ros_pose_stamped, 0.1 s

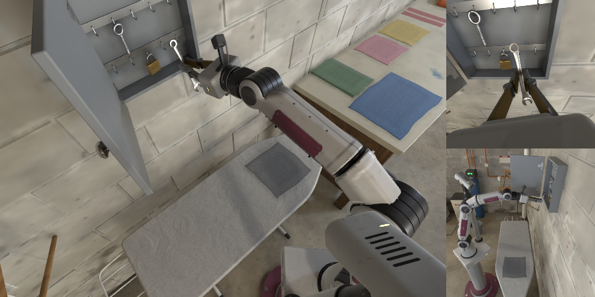R 481 531 1467, 61 75 -25, 79 -60 13, 13. Camera -91 336 1892, 56 12 -82, 10 -99 -7
pose: {position: {x: 0.4809, y: 0.5307, z: 1.4665}, orientation: {x: -0.689, y: -0.386, z: -0.571, w: 0.225}}
gripper: {position: 0.0125}

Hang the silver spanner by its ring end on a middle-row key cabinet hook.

pose: {position: {x: 0.4985, y: 0.5530, z: 1.5141}, orientation: {x: -0.656, y: -0.362, z: -0.614, w: 0.249}}
gripper: {position: 0.0003}
